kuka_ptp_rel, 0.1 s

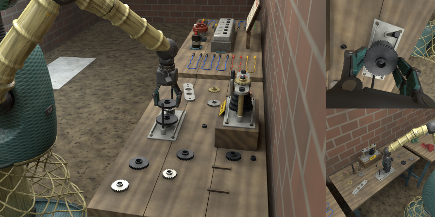R joints 143 -8 39 97 -21 -51 -40, 659 172 127, -1 1 -100, -100 -1 1, 79. Torso joints 500. Base. Camera 971 -1181 784, -21 87 -44, 97 23 -3

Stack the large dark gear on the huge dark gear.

PTP_REL {A1 -0.69, A2 -0.54, A3 -0.39, A4 0.40, A5 -0.23, A6 1.27, A7 0.28}
GRIP(64.5)
